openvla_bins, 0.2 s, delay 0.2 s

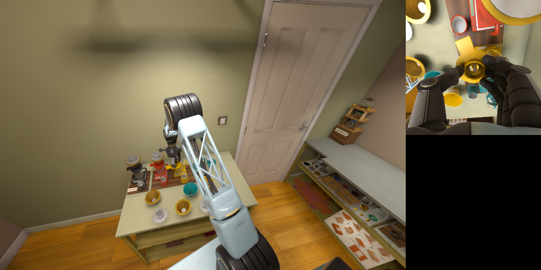R -223 221 1076, -1 82 57, -3 -57 82, 46, tips 0 -33 176, 30 27 177, 0 36 179, -30 27 177. Base. Camera 999, 0 -82 -58

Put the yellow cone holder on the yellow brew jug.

130 125 149 129 141 137 52 128 128 128 128 128 128 128 128 128 128 127 128 128 128 128
